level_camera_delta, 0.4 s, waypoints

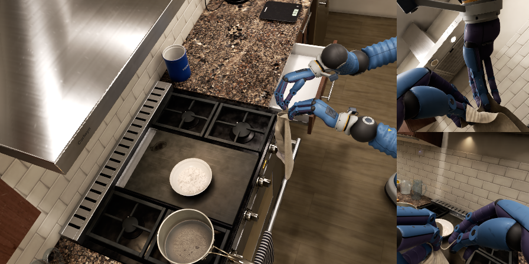R 141 1061 876, -38 78 -49, -92 -31 22, 0, tips 13 42 143, 23 48 142, 5 51 144, -11 42 138. L 162 1059 839, -81 48 33, 41 87 -26, 0, tips 10 -38 143, 17 -47 144, 4 -47 144, -11 -42 138. Camera 2310, -14 79 60, 99 17 0

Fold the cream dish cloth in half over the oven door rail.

R499500501500492500500t505525495i496485493m500488494r500500500 L501501503500493500500t507471495i502520490m502510494r500499500
